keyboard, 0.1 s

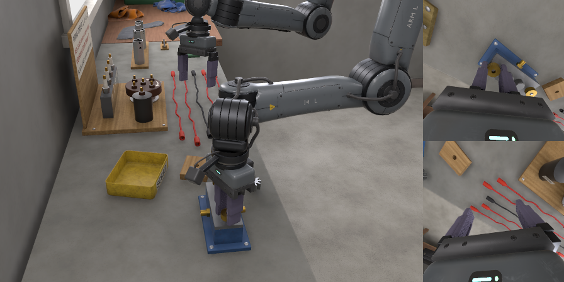R -39 435 1103, -3 99 -15, -78 7 62, 94. L 35 534 637, 0 100 0, -55 0 83, 28. Base. Camera 1465, 0 50 87, 100 0 0

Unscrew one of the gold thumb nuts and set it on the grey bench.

L> x10
